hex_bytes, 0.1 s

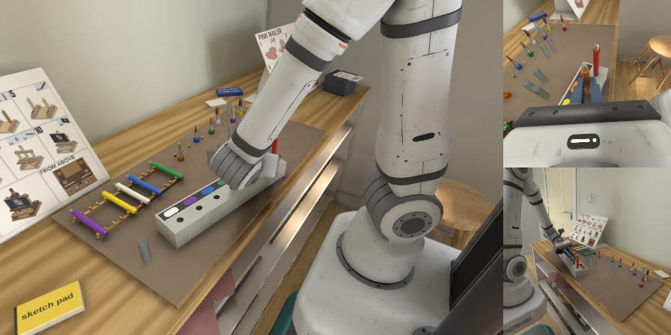R 42 407 590, 25 51 83, 96 0 -29, 11. Base. Camera 502, 3 59 81, 100 -5 0

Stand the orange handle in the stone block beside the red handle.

800800800800800800C7C800800800
